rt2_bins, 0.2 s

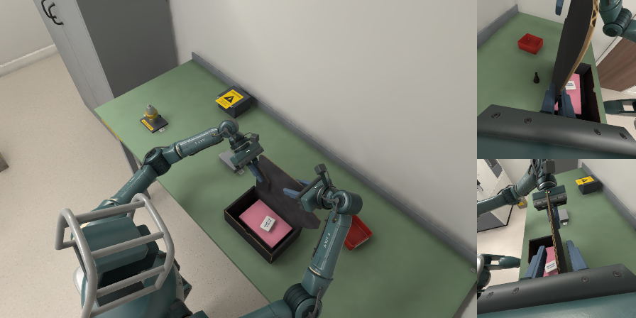R 564 -97 257, 1 82 -57, 100 -1 0, 40. L 565 33 175, -1 -82 -57, -100 1 0, 8. Base. Camera 50 -397 1136, 42 45 -79, 73 -68 0

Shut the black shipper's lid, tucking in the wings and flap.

0 127 108 117 128 128 128 163 128 128 128 128 128 128 240 128 128 128
